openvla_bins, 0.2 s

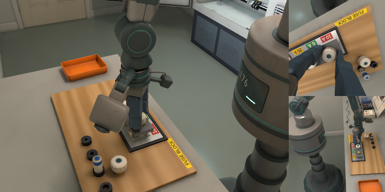R -21 70 723, 0 80 60, -28 58 -77, 43. Camera 566, 0 -80 -60

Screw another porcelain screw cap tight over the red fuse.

134 129 128 129 62 79 122
